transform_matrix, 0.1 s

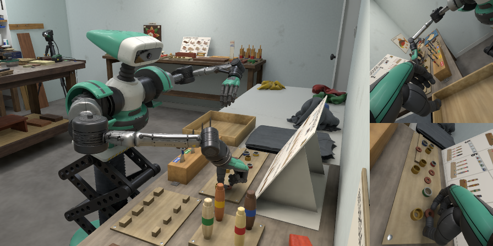R 626 -198 15, 1 2 -100, 34 94 3, 8, tips 17 29 107, 18 61 109, 6 43 71, -10 40 63, -22 39 57. L 427 291 150, 3 -34 -94, -8 94 -34, 34, tips 15 -22 125, 21 -71 125, 4 -71 126, -12 -72 122, -27 -74 109. Base. Camera 901 -1038 524, -43 84 -32, 89 45 0
right matrix: -0.939 0.344 0.014 0.626 0.344 0.939 0.025 -0.198 -0.004 0.028 -1.000 0.015; gripper: 0.008; thumb: 0.017 0.029 0.107; index: 0.018 0.061 0.109; middle: 0.006 0.043 0.071; ring: -0.010 0.040 0.063; little: -0.022 0.039 0.057
left matrix: -0.996 -0.082 0.027 0.427 -0.086 0.936 -0.342 0.291 0.003 -0.343 -0.939 0.150; gripper: 0.034; thumb: 0.015 -0.022 0.125; index: 0.021 -0.071 0.125; middle: 0.004 -0.071 0.126; ring: -0.012 -0.072 0.122; little: -0.027 -0.074 0.109
base: 0.000 0.000 0.000

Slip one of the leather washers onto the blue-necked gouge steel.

right matrix: -0.933 0.360 0.008 0.614 0.360 0.933 0.018 -0.196 -0.001 0.020 -1.000 0.043; gripper: 0.005; thumb: 0.017 0.031 0.106; index: 0.018 0.058 0.108; middle: 0.006 0.043 0.072; little: -0.021 0.039 0.057
left index: 0.021 -0.072 0.125; little: -0.027 -0.075 0.109
